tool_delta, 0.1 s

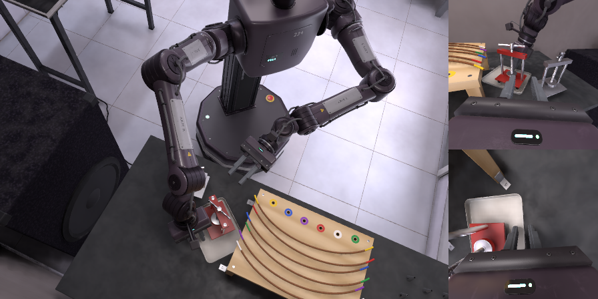R -9 1052 197, 23 94 -24, -88 10 -46, 22. L 106 971 371, -69 19 -70, -72 0 70, 33. Camera 1074, 6 90 43, 100 -7 0

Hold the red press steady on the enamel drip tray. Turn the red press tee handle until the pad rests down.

R499500501500500500500 L500500500
